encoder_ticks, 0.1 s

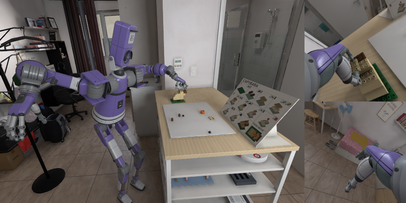R joints 87 142 -52 121 -88 68 -132, 208 -573 265, 0 0 -100, 54 -84 0, 96, tips 15 -12 123, 21 106 124, 4 106 125, -13 107 122. L joints 116 125 -91 125 62 -63 49, 283 552 102, 1 0 -100, -74 -67 -1, 26, tips 16 -19 106, 17 -76 107, 6 -45 62, -10 -43 56. Torso joints 434. Base. Camera 894 -683 553, -57 73 -38, 80 60 -6
3042,3668,1453,3420,1045,2822,548,96,15,-12,123,21,106,124,4,106,125,-13,107,122,3370,3474,1016,3475,2758,1327,2605,26,16,-19,106,17,-76,107,6,-45,62,-10,-43,56,434,0,0,2048

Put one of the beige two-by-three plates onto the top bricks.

3041,3668,1455,3420,1046,2823,548,96,15,-12,123,21,106,124,4,106,125,-13,107,122,3368,3472,1016,3473,2762,1325,2605,11,17,-30,103,18,-63,104,6,-45,62,-10,-43,56,434,0,0,2048
